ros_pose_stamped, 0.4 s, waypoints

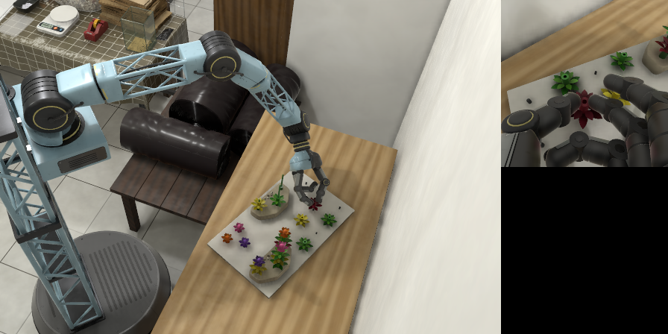R 794 -366 926, -14 -81 -56, -98 17 0, 9, tips 0 -17 175, 30 32 178, 0 15 178, -30 -25 119. Base. Camera 29 -1176 2470, 32 53 -79, 88 -47 4
pose: {position: {x: 0.7939, y: -0.3658, z: 0.9256}, orientation: {x: 0.567, y: -0.678, z: 0.301, w: 0.357}}
gripper: {position: 0.0087}
thumb: {thumb_x: 0.0000, thumb_y: -0.0169, thumb_z: 0.1754}
index: {index_x: 0.0303, index_y: 0.0325, index_z: 0.1783}
middle: {middle_x: 0.0000, middle_y: 0.0151, middle_z: 0.1783}
ring: {ring_x: -0.0303, ring_y: -0.0254, ring_z: 0.1193}
base: {forward: 0.0000, left: 0.0000, turn_left: 0.000}

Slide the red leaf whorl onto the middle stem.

pose: {position: {x: 0.7518, y: -0.2843, z: 1.0142}, orientation: {x: 0.575, y: -0.670, z: 0.305, w: 0.356}}
gripper: {position: 0.0000}
thumb: {thumb_x: 0.0000, thumb_y: -0.0121, thumb_z: 0.1745}
index: {index_x: 0.0303, index_y: 0.0326, index_z: 0.1786}
middle: {middle_x: 0.0000, middle_y: 0.0082, middle_z: 0.1756}
ring: {ring_x: -0.0303, ring_y: -0.0253, ring_z: 0.1196}
